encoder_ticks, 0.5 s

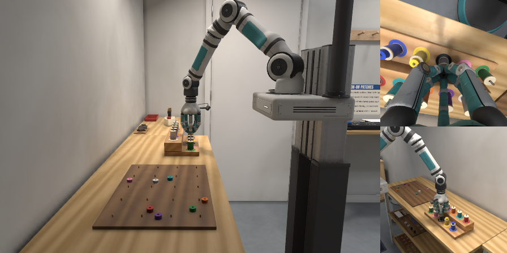R joints 42 40 107 0 33 -95, 437 -345 99, 0 0 -100, 61 79 0, 16, tips 0 -16 147, 15 -5 147, 10 13 147, -10 13 147, -14 -5 147. Torso joints 808. Base. Camera 455 1190 396, -1 -98 -18, -100 1 1
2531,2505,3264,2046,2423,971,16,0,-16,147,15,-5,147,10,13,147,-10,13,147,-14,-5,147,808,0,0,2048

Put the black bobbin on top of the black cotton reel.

2530,2523,3260,2047,2409,971,1,0,-11,144,5,0,141,4,4,142,-4,5,142,-3,-1,141,808,0,0,2048
